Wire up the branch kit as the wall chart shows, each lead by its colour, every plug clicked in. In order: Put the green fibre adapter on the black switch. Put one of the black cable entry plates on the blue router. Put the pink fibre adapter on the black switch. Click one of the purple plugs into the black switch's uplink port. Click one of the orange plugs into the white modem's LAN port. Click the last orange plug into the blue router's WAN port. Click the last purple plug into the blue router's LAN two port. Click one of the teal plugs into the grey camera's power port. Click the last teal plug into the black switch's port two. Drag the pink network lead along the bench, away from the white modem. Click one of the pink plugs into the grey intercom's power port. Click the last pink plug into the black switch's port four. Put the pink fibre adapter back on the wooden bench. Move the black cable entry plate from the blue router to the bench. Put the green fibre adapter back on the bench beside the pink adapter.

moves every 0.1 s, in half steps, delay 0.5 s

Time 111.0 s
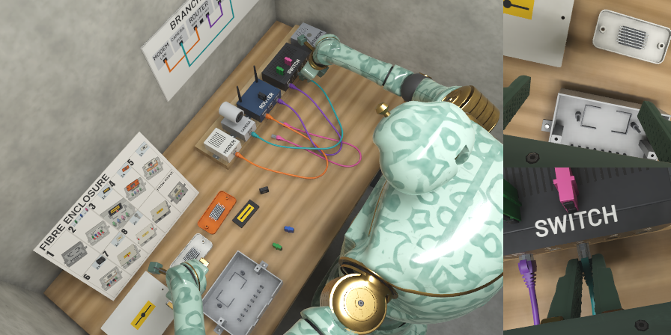C563 R507817490465590527557497582012e586769434 L424794305480597515559500581110e457714233

R488500508
R488500508
R490500506
R488500508
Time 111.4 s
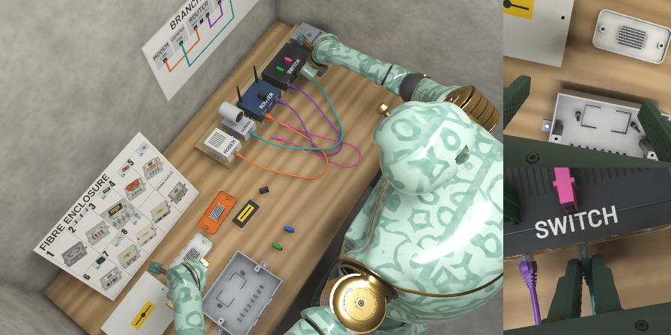C563 R507816490466590526557498582012e586769434 L424794305479597515559500581110e457714233

R487500509
hold
hold
R494500505
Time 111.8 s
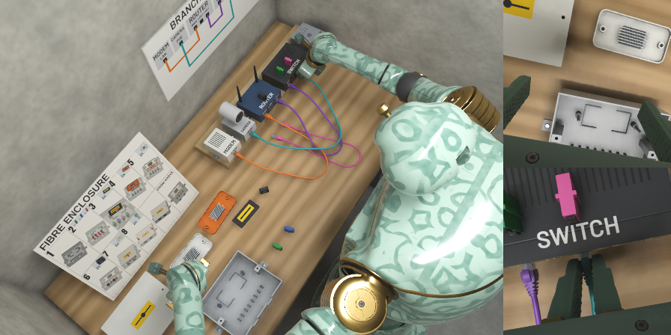C563 R505816491466590526557498582012e583769435 L424794305479597515559500581110e457714233

R499500501
R503500497
R506500495
hold
